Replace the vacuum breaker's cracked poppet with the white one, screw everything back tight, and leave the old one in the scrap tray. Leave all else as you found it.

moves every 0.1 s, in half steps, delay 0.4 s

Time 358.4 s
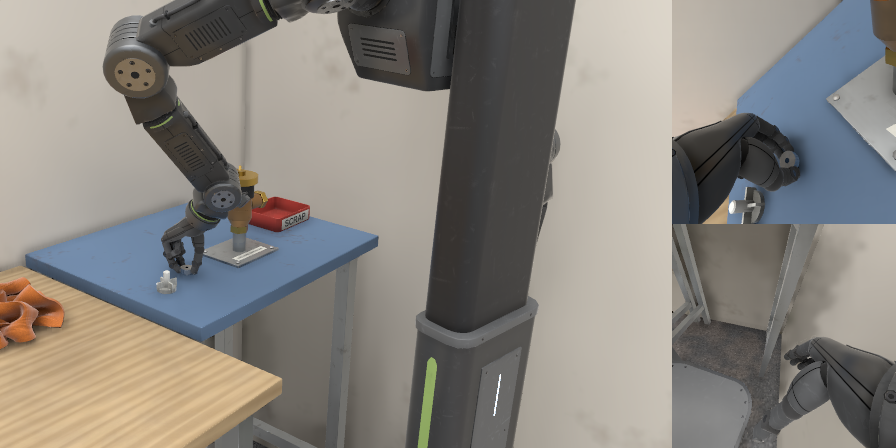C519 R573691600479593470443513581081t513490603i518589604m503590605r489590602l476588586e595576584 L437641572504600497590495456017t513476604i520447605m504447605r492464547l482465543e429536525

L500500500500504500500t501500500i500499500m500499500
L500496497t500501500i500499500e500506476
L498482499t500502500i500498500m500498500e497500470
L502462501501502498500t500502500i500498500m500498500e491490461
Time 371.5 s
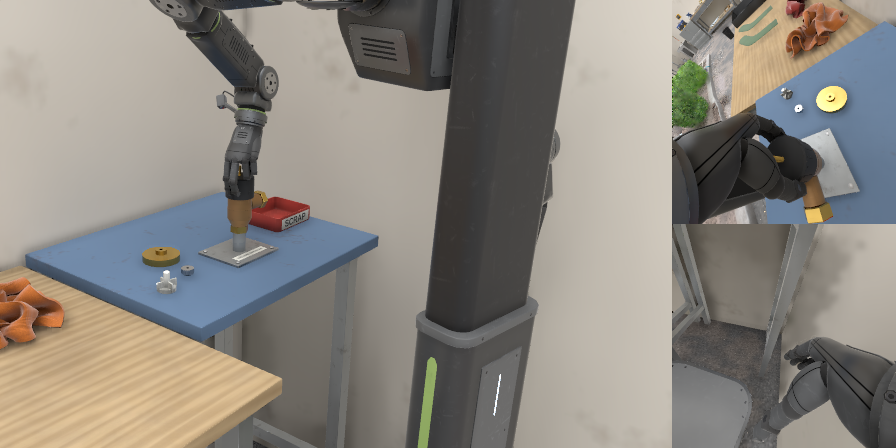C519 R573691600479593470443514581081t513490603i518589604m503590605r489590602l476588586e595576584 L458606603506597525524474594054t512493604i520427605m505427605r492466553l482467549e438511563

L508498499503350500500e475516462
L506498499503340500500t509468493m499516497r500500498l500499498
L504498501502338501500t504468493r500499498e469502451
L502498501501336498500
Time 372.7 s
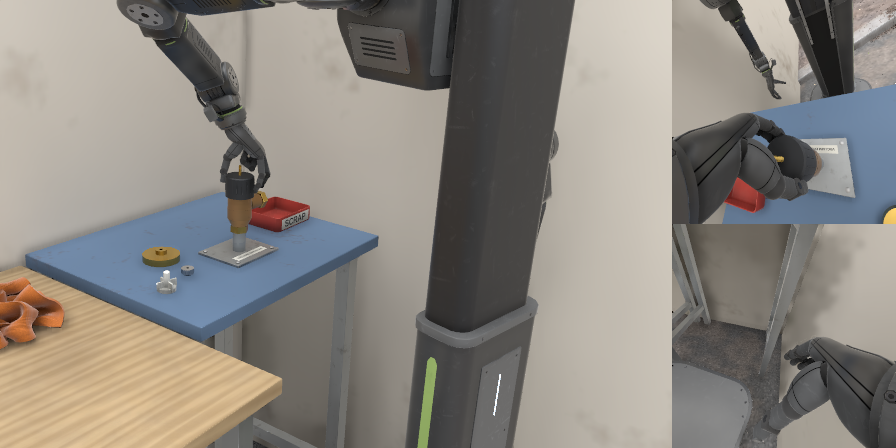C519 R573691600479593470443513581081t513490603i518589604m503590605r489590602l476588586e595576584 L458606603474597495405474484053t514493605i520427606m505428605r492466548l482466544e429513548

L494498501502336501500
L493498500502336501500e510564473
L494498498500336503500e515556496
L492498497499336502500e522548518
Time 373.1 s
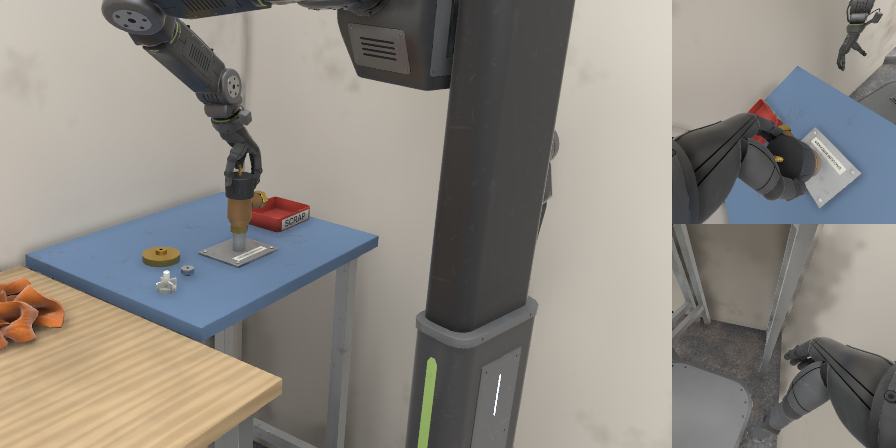C519 R573691600479593470443514581081t513490603i518589604m503590605r489590602l476588586e595576584 L458606603487596477450473417053t512492604i520426606m504427605r492465547l482465543e426516539

L495500496499336502500e520520544
L496500495497336500500t502470494m500517497r499499499e521486574
L496500495497336500500e521452597
L497500493497336500500e530432613
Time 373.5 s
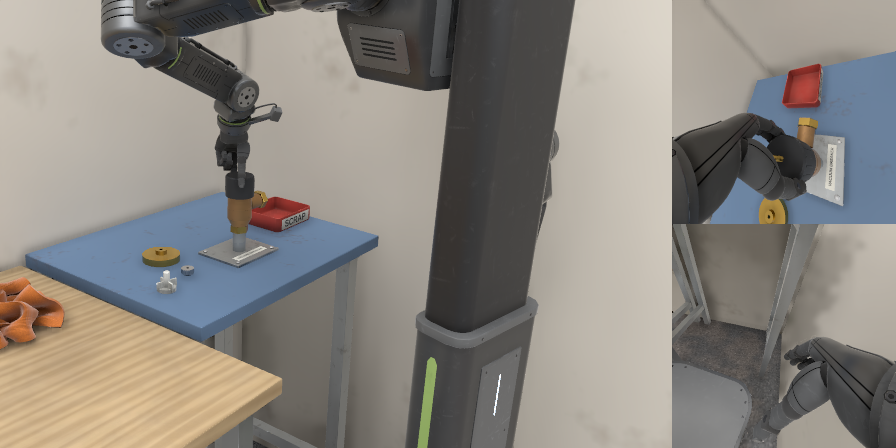C519 R573691600479593470443513581081t513490603i518589604m503590605r489590602l476588586e595576584 L458606603510596476530474408053t513492604i520426606m504427605r492465547l482465543e426525533

L497500493497336500500e535420612
L499498492497344500500e539430597
L497498493497384500500
L497498493498430499500e517474534
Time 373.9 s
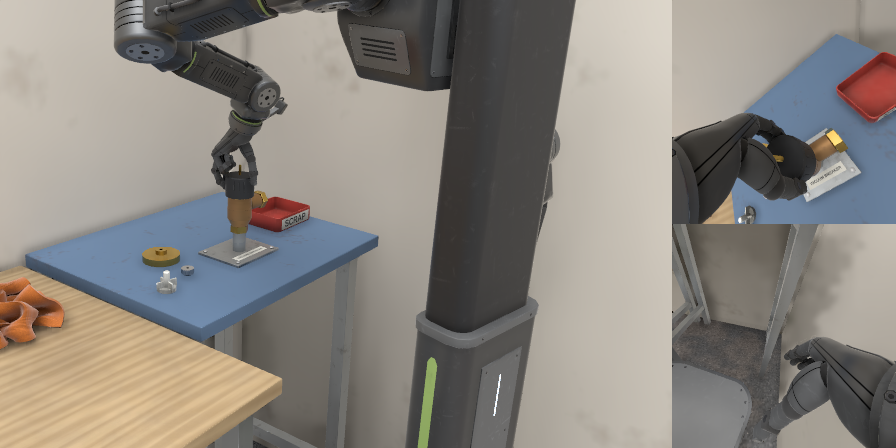C519 R573691600479593470443513581081t513490603i518589604m503590605r489590602l476588586e595576584 L458606603525596491589473464053t513492604i520426606m504427605r491464547l482465543e429525541

hold
hold
Lt501470494
hold
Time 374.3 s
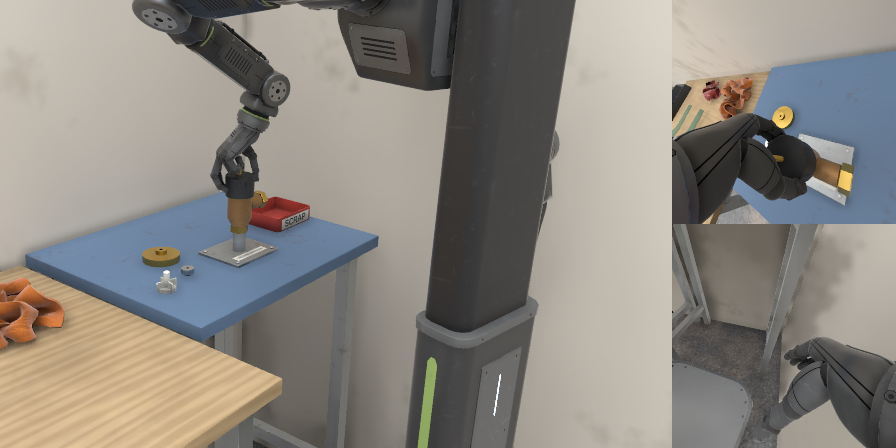C519 R573691600479593469443514581081t513490603i518589604m503590605r489590602l476588586e595576584 L458606603523597511588474540053t513492604i520426606m505427605r491464547l482465543e434515557

Lt500477496i499513499m501512498
L497500498501502498500t500492500i500504500m500504500
L497500498501508498500t500501500i500499500m500499500
L498500499501530498500i500498500
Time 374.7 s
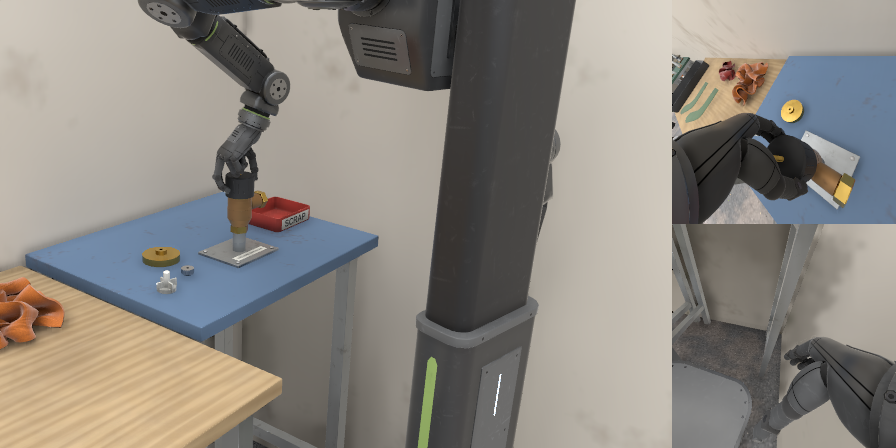C519 R573691600479593470443513581081t513490603i518589604m503590605r489590602l476588586e595576584 L458606603521597514582475552053t514493604i520427606m505428605r491464547l482465543e435513559

L497500500502560497500t500501500i500498500m500498500
L498500503501598498500i500497500m500497500e488472489
L499500502501630498500t499505500i500494500m500494500r500501501l500500501e482474480
L500498503500652500500t498507500i500494500m500494500l501502502e470492453
L503498502500662500500t498505500i500497500m500497500r500500504l500502504e459522424
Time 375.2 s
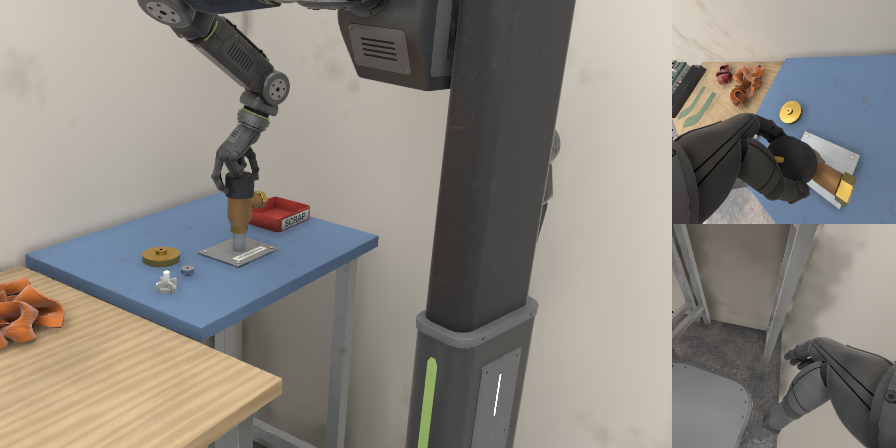C519 R573691600479593470443513581081t513490603i518589604m503590605r489590602l476588586e595576584 L458606603522597512585475545058t515496604i520425606m505426605r491464547l482465543e435513559

L502498501500666500500t499501500i500501500r500501503l500501503e460524419
L502500501503666500500m501501500r500501506e465518423
L502500501503666500500t500498500l501500501e473504439
L503500502503668500500r500500504l501500501e480496453
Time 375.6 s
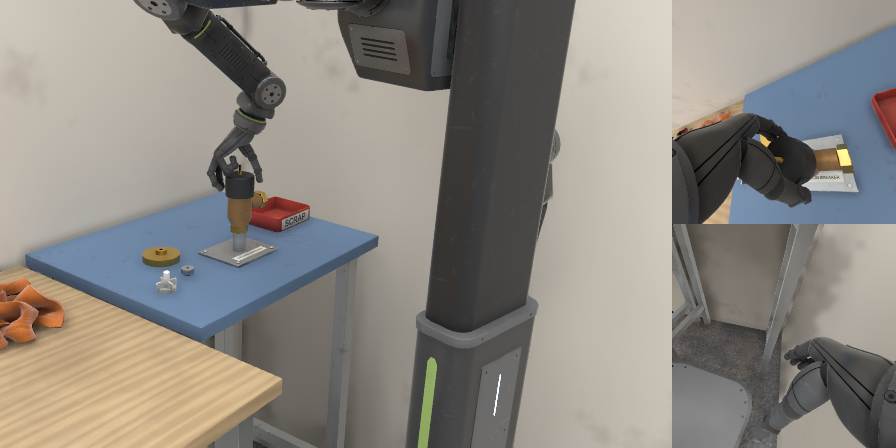C519 R573691600479593470443513581081t513490603i518589604m503590605r489590602l476588586e595576584 L458606603526596495595473483070t513502604i520419606m505420605r491465548l482466544e433510556

L504498501503668500500l501500501e487490471
L504498501504666498500l500500501
L503498500504654498500l500500501
L500498503506640499500l500500501e508478526
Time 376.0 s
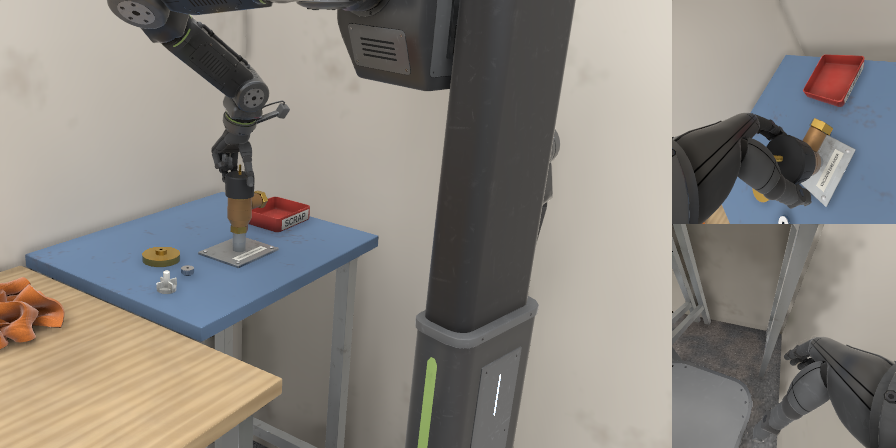C519 R573691600479593470443513581081t513490603i518589604m503590605r489590602l476588586e595576584 L458606603513596476546473416068t513501604i520421606m505421605r491466554l482467547e427513545

L498498503506634499500l500500501e503522500
L500498500504642498500l500500501
L502500494502654497500
L503498492501664496500l501500501
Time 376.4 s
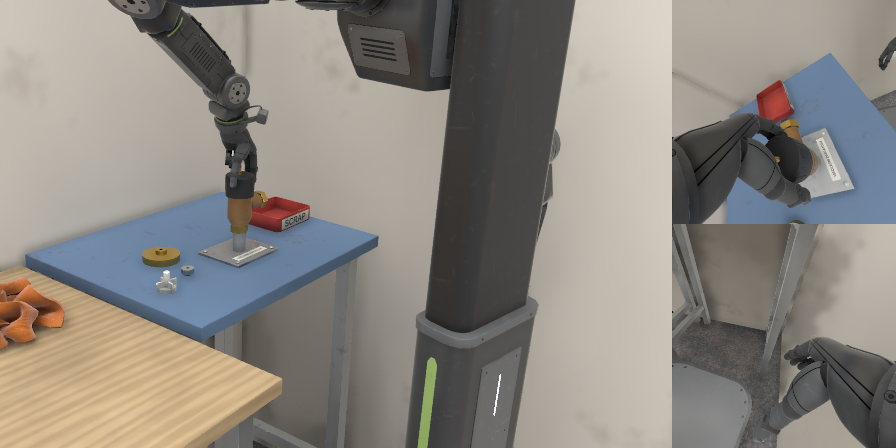C519 R573691600479593470443513581081t513490603i518589604m503590605r489590602l476588586e595576584 L459606602491596474465472411067t513501604i520421606m506421605r491466555l482467548e426509544

L503498492501668496500e523532536
L502498494501668496500e528518550
L499500494501668498500
L497498493501668498500e533492561
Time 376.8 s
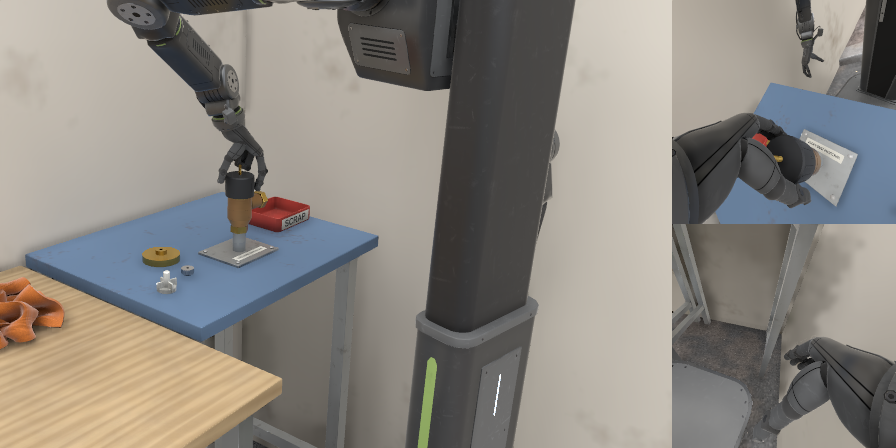C519 R573691600479593470443513581081t513490603i518589604m503590605r489590602l476588586e595576584 L458606603475596488413473459067t513501604i520421606m506421605r491466555l482467549e427513544

L495498494500668500500
L494498495500668500500e532478558
L492500497500670503500e528476550
L492500497500670503500e524472542
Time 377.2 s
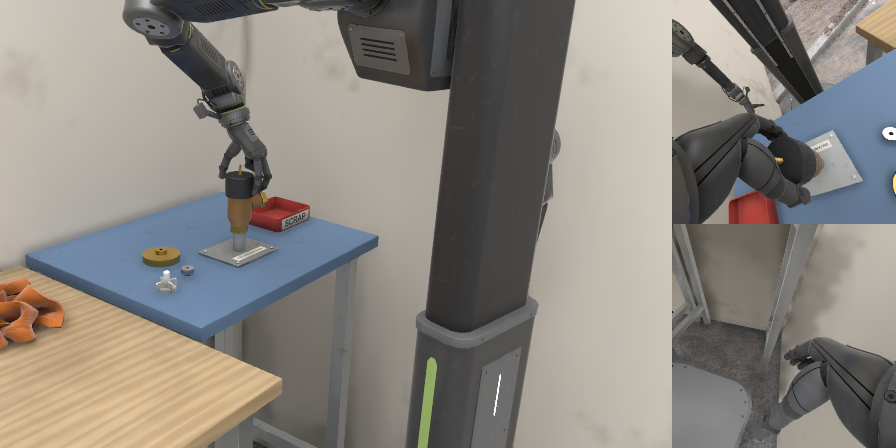C519 R573691600479593470443513581081t513490603i518589604m503590605r489590602l476588586e596576584 L458606603477597512413474542067t513501604i520421606m506421605r491466555l482467550e431518550

L493500500500650503500e518474530
L494500498499604502500
hold
hold
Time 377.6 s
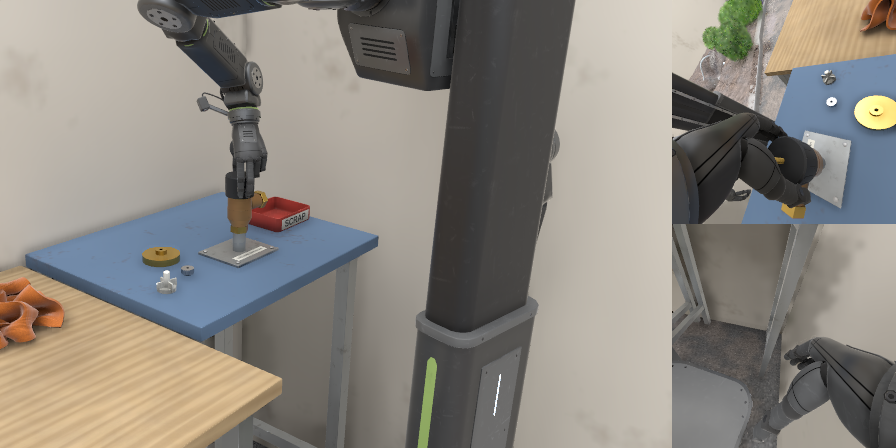C519 R573691600479593470443513581081t513490603i518589604m503590605r489590602l476588586e595576584 L458606603495596526478474594067t513501604i520421606m506421605r491466555l482467550e435515558

L500500497500508500500
hold
hold
hold
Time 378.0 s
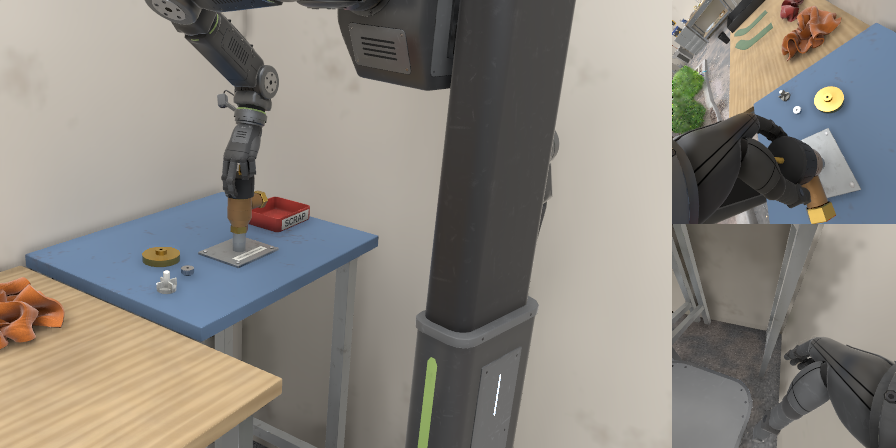C519 R573691600479593470443513581081t513490603i518589604m503590605r489590602l476588586e595576584 L458606603509597524531474592067t513501604i520421606m506421605r491466555l482467550e437512562

L498498499502498501500t500495500i500503500m500505500
L498498499502496501500t500494500i500504500
L498500499502492501500m500505500
L498500499500484500500t499500500i500504500m500505500
L500500497500462500500i500504500m500505500
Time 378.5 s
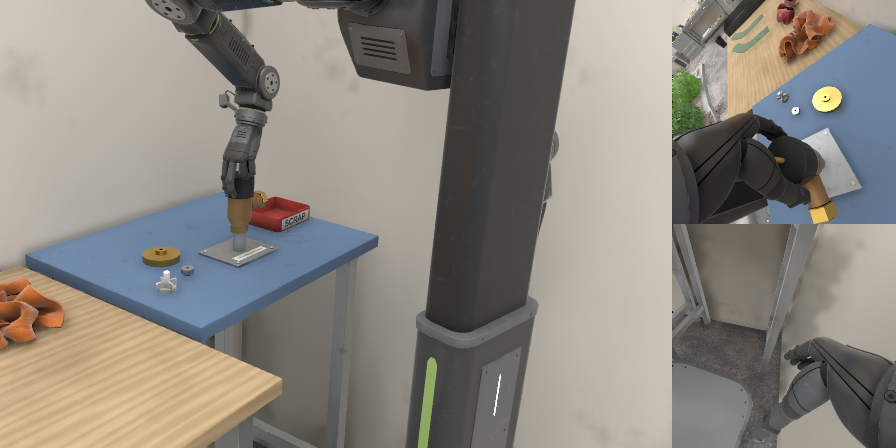C519 R573691600479593470443513581081t513490603i518589604m503590605r489590602l476588586e595576584 L458606603509597524533474591067t513500604i520421606m506421605r491466555l482467550e437512562

L501500498500436500500i500504500m499500500
L504500498500400500500i500504500m500499500e492516484
L504500501501370498500t501495501i499500500m500502500
L504498501501348498500t501488500i499503500m500506499r500500498l500500499e481516469
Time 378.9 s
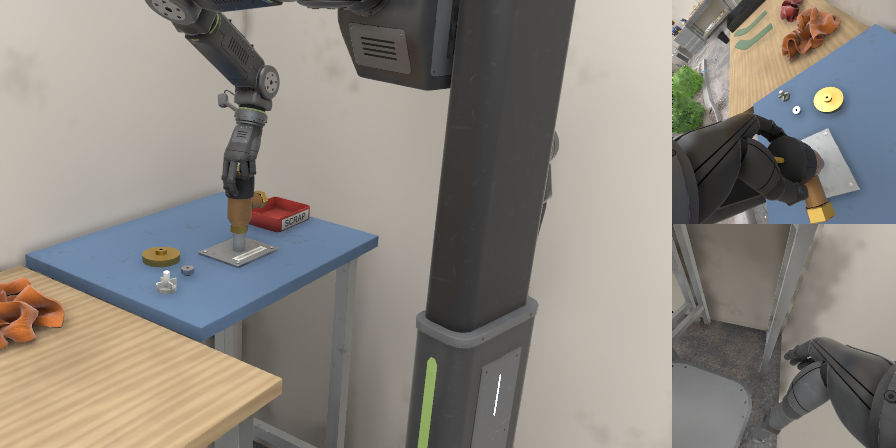C519 R573691600479593470443513581081t513490603i518589604m503590605r489590602l476588586e595576584 L458606603507597525528474592059t512497604i520426606m506426605r491466555l482467550e437512562

L506498502501340498500t501482499i499507500m500510499l500500498
L505498504500336497500i499509500r500500497e473508456
L503500502500334497500i499510500m500511499l501500498
L502500504501334498500r500500498l501499498
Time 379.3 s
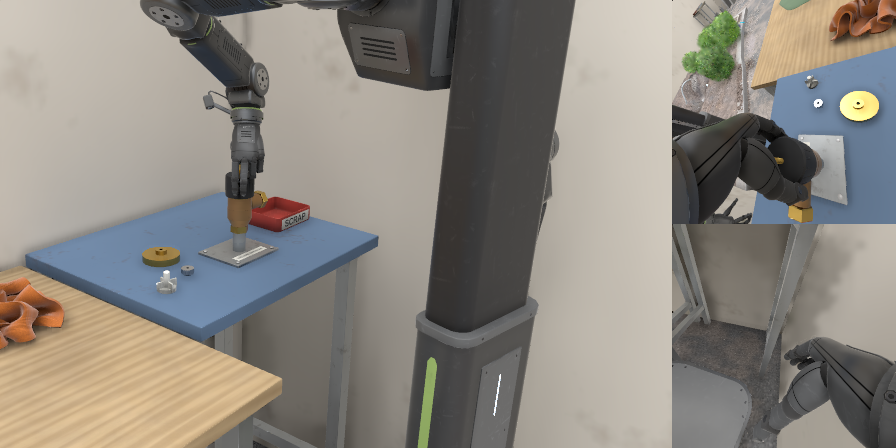C519 R573691600479593470443513581081t513490603i518589604m503590605r489590602l476588586e595576584 L458606603494596526478473594057t512496605i521427606m506426605r491466555l482467550e436515560

L501498506500334500500r500500498e470488449
L499498504500334500500r500500498l500500498
L496498505501334498500
L496498505501336498500r500500498l500500498e479476460
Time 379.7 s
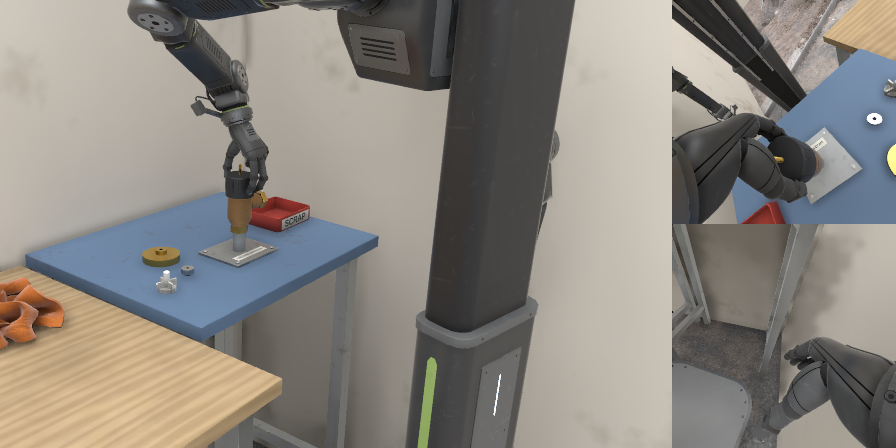C519 R573691600479593470443513581081t513490603i518589604m503590605r489590602l476588586e595576584 L458606603477597512414474543054t513494605i521427606m506427605r491466552l482467547e432516553

L495498504501340498500e480506446
L493498503501340498500e485532442
L493500503503338500500r500499498l500499499
L492498501502334501500
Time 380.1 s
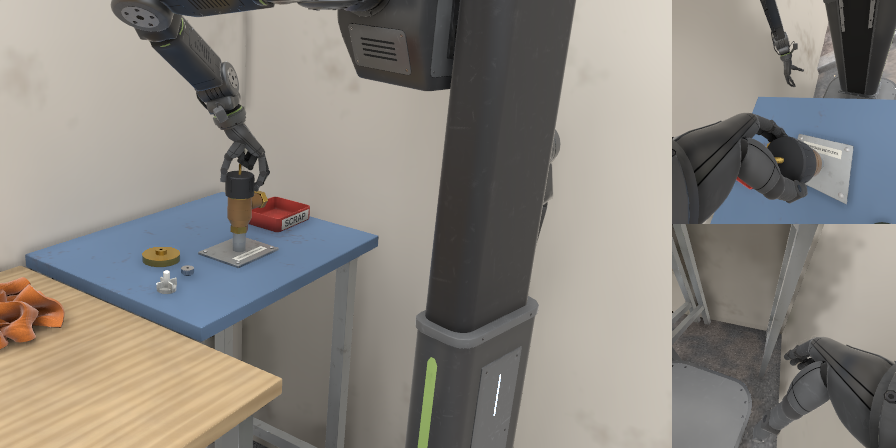C519 R573691600479593470443513581081t513490603i518589604m503590605r489590602l476588586e595576584 L458605603476596489412473460055t513494604i521427606m506427605r492466550l482467545e428514546

L490498500503332502500
L490498497502332504500e514564483
L491498496500332503500e520552507
L492500494500332503500e521526540
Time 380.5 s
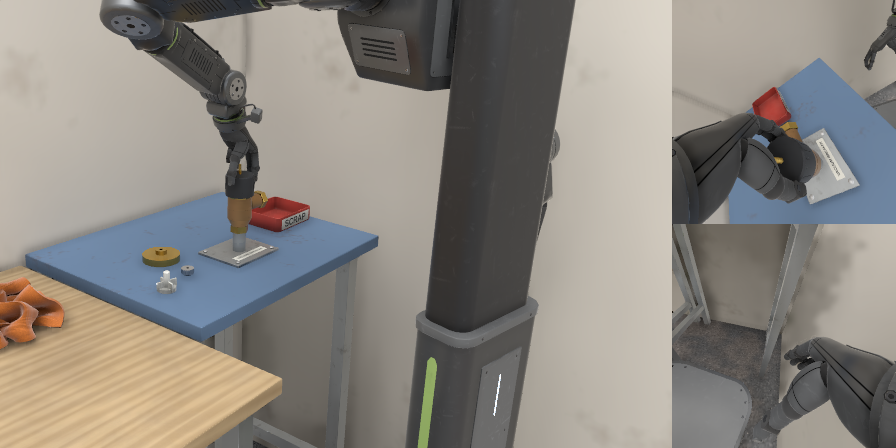C519 R573691600479593470443513581081t513490603i518589604m503590605r489590602l476588586e595576584 L458605603493596474472473408054t512494604i521427606m506426605r492465548l482466544e425517537

L495500494499332502500e520488571
L496500492499332502500e521456597
L497498490499332502500e527432610
L497498490496334502500e534426611
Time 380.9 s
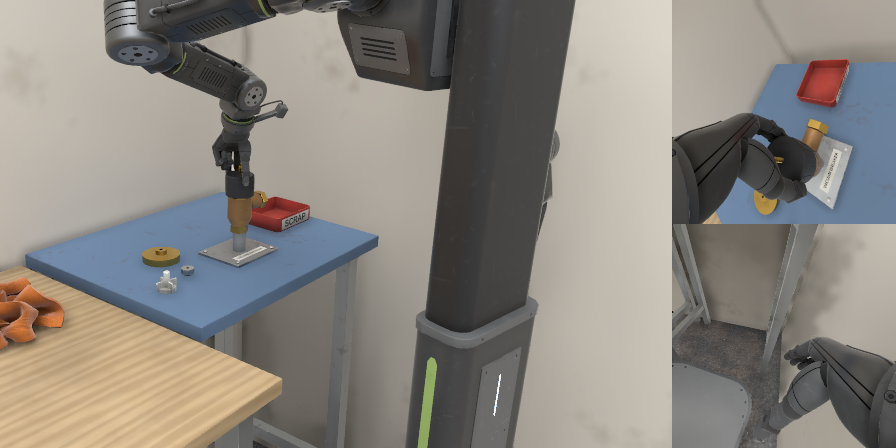C519 R573691600479593470443513581081t513490603i518589604m503590605r489590602l476588586e595576584 L458605603515596478554473420054t512494604i521427606m506426605r492465548l482465543e427527533

L498498489496338502500e540422605
L499498492496378502500e536440580
L499498494497424500500
L499498494
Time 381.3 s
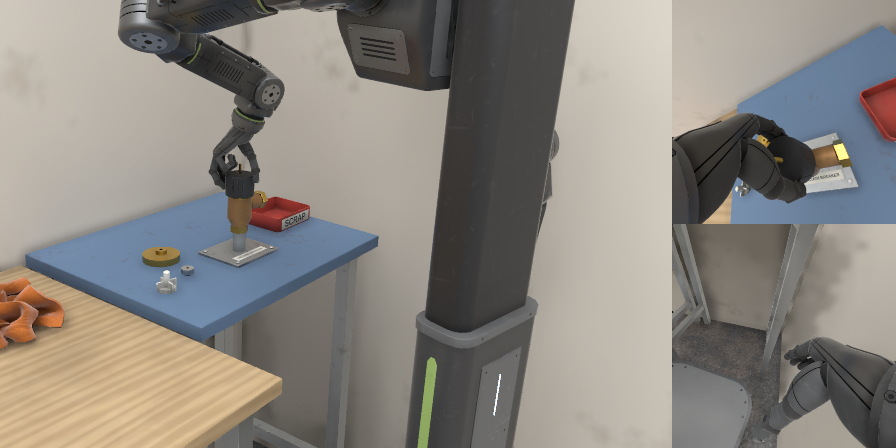C519 R573691600479593470443513581081t513490603i518589604m503590605r489590602l476588586e595576584 L458605603527596499596473491054t512494604i521427606m506426605r492465548l482465543e430523545

hold
hold
L500498497500500500500
hold
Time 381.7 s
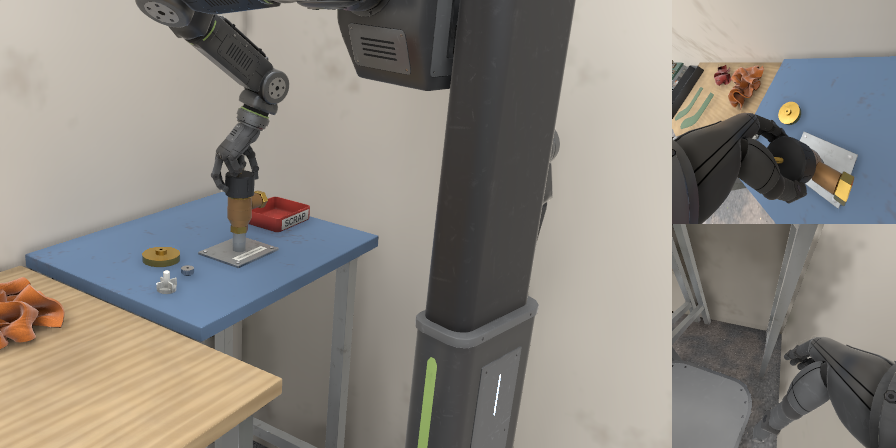C519 R573691600479593470443514581081t513490603i518589604m503590605r489590602l476588586e595576584 L458605603522597514583474549054t512494604i521428606m506426605r492465548l482465543e435513558

hold
L500500497501502498500t501487500i499507500m499508499r500499499
L500500497501508498500t500495500i499503500m500503500
L500500497501530498500t500501500i500499500m500499500r500501500
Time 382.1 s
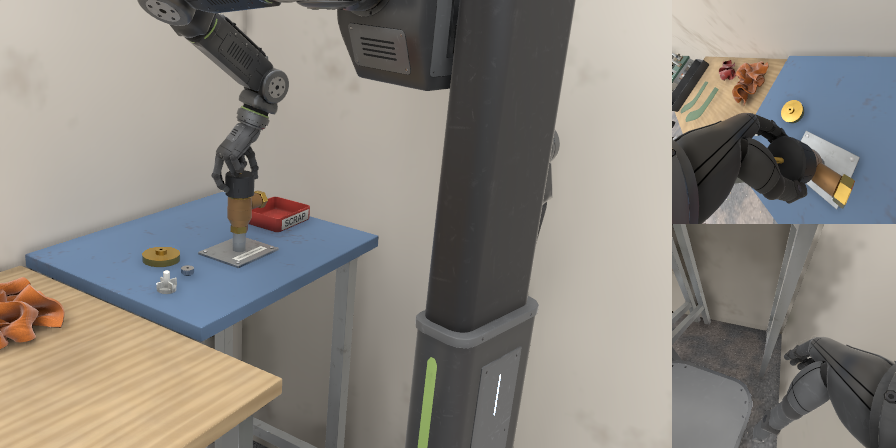C519 R573691600479593470443514581081t513490603i518589604m503590605r489590602l476588586e595576584 L458605603521597514582474552054t512494604i521428606m506427605r492465548l482465543e435513559

L498498499500558500500t500501500i500499500r500501501
L499498502500598500500t499501500i500498500m500498500e492472494
L498500503500630500500t499502500i500498500m500498500e486472485
L499500504500652500500t499505500i500496500m500496500l500500501e472492457
L500500503500662500500i500496500r500500502e459522426
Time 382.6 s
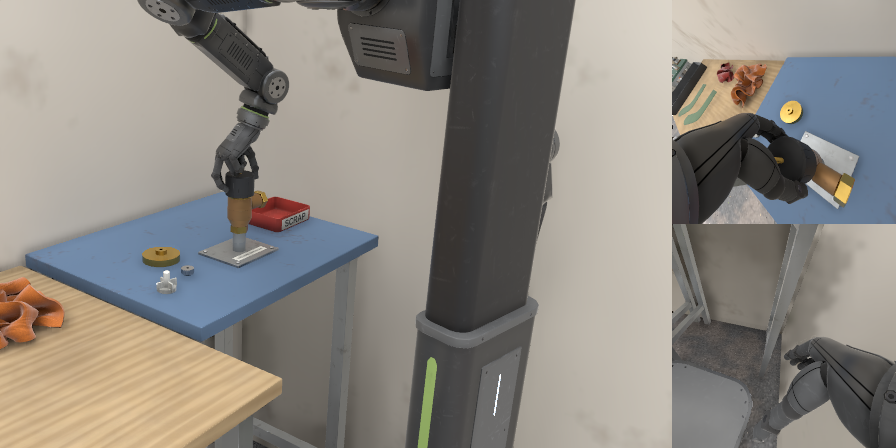C519 R573691600479593470443513581081t513490603i518589604m503590605r489590602l476588586e595576584 L458605603522597513584474548056t513495604i521427606m505426605r492465547l482465543e435512559

L502498501500664500500t500502500r500501505l500502504e457534412
L502498501502666501500i499499500m500499500l500501503e464528420
L502498501502666501500e470510432
L504500501503666500500r500500502l501500501e479502448
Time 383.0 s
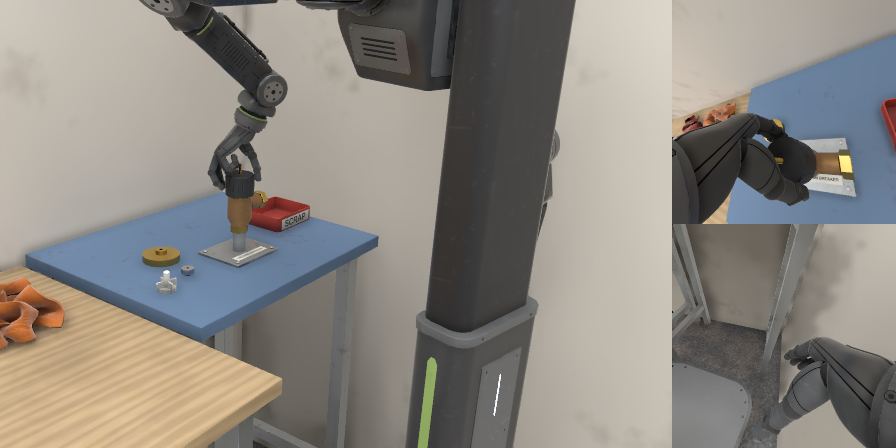C519 R573691600479593470443513581081t513490603i518589604m503590605r489590602l476588586e595576584 L458605603526597498596474493062t513498605i521424606m505423605r492465548l482465544e433509557

L504500501503664500500r500500502l501500501e486496465
L503500500503662500500l500500501e494484491
L503498500504656498500r500500502l500500501
L502498501504648498500l500500501e504486515
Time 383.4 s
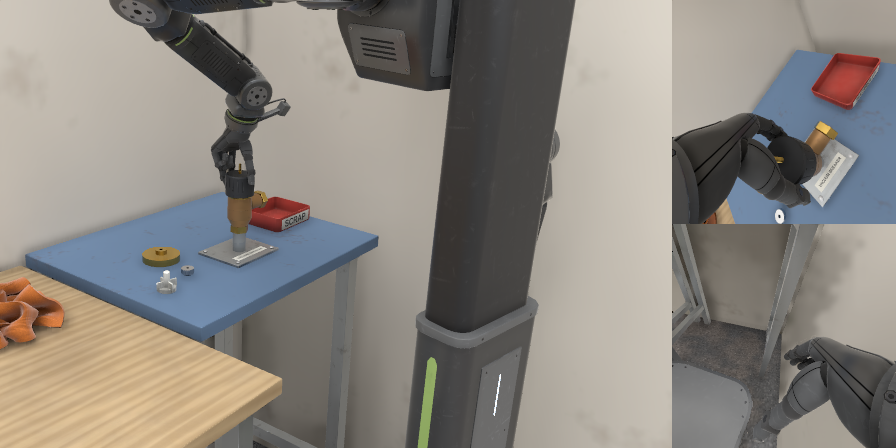C519 R573691600479593470443513581081t513490603i518589604m503590605r489590602l476588586e595576584 L458605603515596478556473421067t512501604i520421606m505421605r492466553l481467547e427513545

L500496503504646498500l500500501e505524504
L500498500502652497500l500500501
L502498494501660498500
L503498492501666496500l501501501
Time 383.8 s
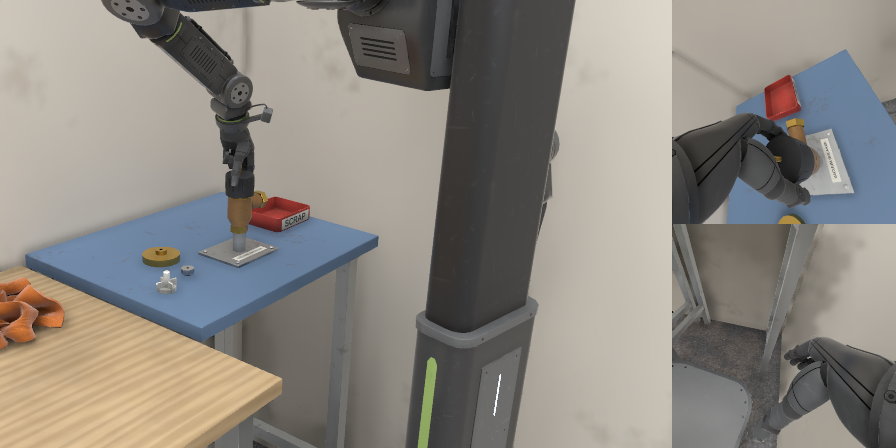C519 R573691600479593470443513581081t513490603i518589604m503590605r489590602l476588586e595576584 L458605602493596473475472407067t512501604i520421606m505421605r492466555l482467548e426511542

L505498494501668496500e526528543
L502500494500668497500e528516550
L499500494500670497500e531498559
L497500493500670500500e534488566
